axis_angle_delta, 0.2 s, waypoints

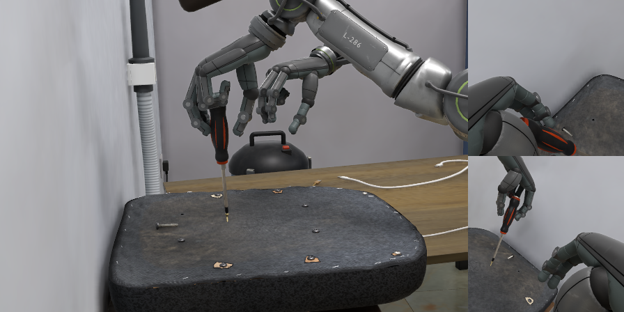R 829 -82 374, 27 41 -87, 70 54 47, 44, tips 18 24 148, 28 86 149, 8 86 149, -12 48 79, -26 47 71. L 903 180 418, 8 3 -100, -100 1 -8, 35, tips 18 -30 148, 28 -82 149, 7 -82 149, -12 -50 74, -26 -47 66. Camera 677 1450 672, 16 -96 -23, -99 -15 -4

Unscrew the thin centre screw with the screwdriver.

right position: 0.0 0.0 0.0; rotation: 0.75 0.64 0.19 0.4; gripper: 4.4; thumb: 0.0 0.0 0.0; middle: 0.0 0.1 -0.1; ring: 0.0 0.0 -0.1; little: 0.0 0.0 0.0
left position: 0.8 -0.5 0.3; rotation: 0.02 -0.02 -1.00 24.7; gripper: 3.5; thumb: -0.1 0.0 0.0; index: 0.0 0.0 0.0; ring: 0.0 0.0 0.2; little: 0.1 0.2 0.3
